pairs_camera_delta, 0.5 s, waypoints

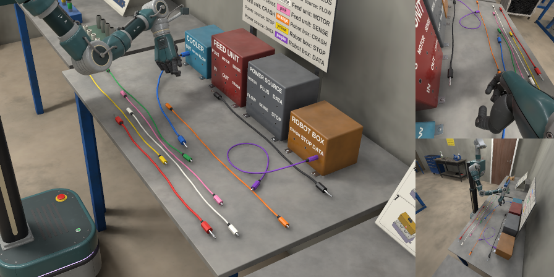R -96 -235 1956, 37 66 66, -1 71 -70, 15, tips 17 26 106, 17 68 108, 6 43 74, -10 41 64, -22 40 58. Base. Camera 989, 0 -82 -57

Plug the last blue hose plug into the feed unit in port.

position x=+12 y=+103 z=-150 rotation rx=-6.2 ry=+26.2 rz=+18.5 grip=-1 thumb thumb_x=+0 thumb_y=+0 thumb_z=+0 index index_x=+0 index_y=+0 index_z=+0 middle middle_x=+0 middle_y=+0 middle_z=+1 ring ring_x=+0 ring_y=-1 ring_z=+1 little little_x=+1 little_y=-1 little_z=+2
